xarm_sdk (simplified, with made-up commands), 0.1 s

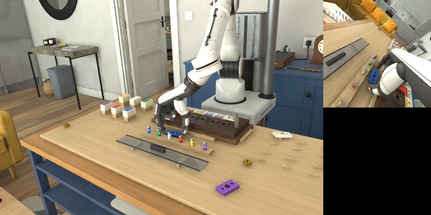R 608 24 878, 0 -1 -100, 13 -99 1, 45, tips 21 21 177, 21 112 178, 9 62 105, -14 57 94, -30 56 85. Base. Camera 1372 619 1358, -71 -60 -37, -62 78 -7
arm.set_servo_cartesian([607.8, 24.1, 878.1, 179.7, 0.1, 7.5])
arm.set_gripper_position(281)
arm.move_thumb(21.1, 20.9, 176.6)
arm.move_index(21.4, 112.3, 177.8)
arm.move_middle(9.1, 62.1, 105.3)
arm.move_ring(-14.3, 57.2, 94.3)
arm.move_little(-30.0, 55.5, 84.8)
base.move(0.0, 0.0, 0.0)

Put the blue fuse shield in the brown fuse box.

arm.set_servo_cartesian([607.9, 24.1, 874.0, 179.7, 0.1, 7.5])
arm.move_thumb(21.2, 20.6, 176.6)
arm.move_index(21.5, 112.5, 177.9)
arm.move_middle(9.2, 62.1, 105.4)
arm.move_little(-29.6, 55.6, 84.9)
